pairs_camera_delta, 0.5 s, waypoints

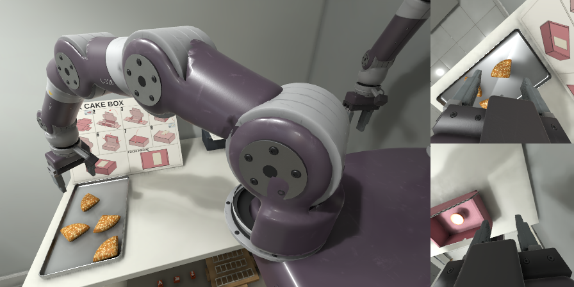R 480 -57 747, 0 85 53, 100 -4 6, 50. L -426 109 659, -19 76 62, 57 -43 70, 78. Base. Camera 1418, -1 -85 -53

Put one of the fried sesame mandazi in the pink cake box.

R: position x=+1 y=+0 z=+0 | L: position x=+0 y=+49 z=+32 rotation rx=-0.5 ry=-3.1 rz=-3.6 grip=-6
